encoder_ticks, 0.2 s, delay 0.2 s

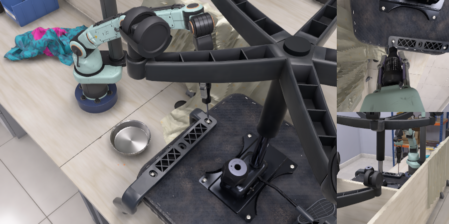R joints -60 45 -9 27 39 101 127, 296 396 1137, 9 13 -99, 93 -37 4, 29. Camera 910 288 1828, -61 1 -79, 1 100 0
1368,2561,1941,2357,2490,3198,3498,29

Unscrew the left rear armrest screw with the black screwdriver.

1391,2512,2004,2460,2360,3121,3221,20
